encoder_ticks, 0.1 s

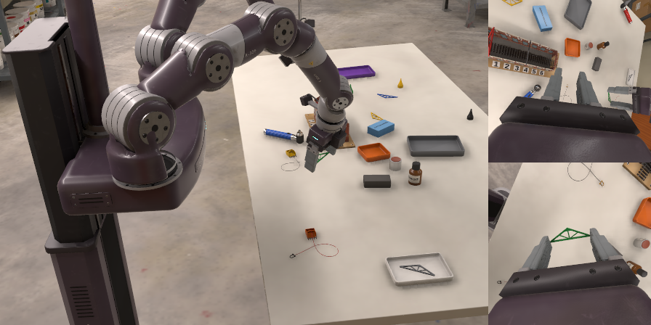R joints -38 65 3 75 36 36 52, 426 192 914, -12 34 -93, 70 69 16, 75. L joints 54 38 22 88 65 43 85, 444 475 1018, 58 -26 -77, 8 -93 37, 30. Torso joints 802. Base. Camera 272 -1141 1660, -3 87 -49, 100 0 -6
1619,2788,2084,2898,2460,2455,2638,75,2657,2476,2294,3054,2783,2542,3011,30,802,0,0,2048

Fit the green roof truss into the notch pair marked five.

1620,2792,2089,2886,2565,2463,2643,71,2649,2441,2298,3099,2775,2565,3039,30,802,0,0,2048
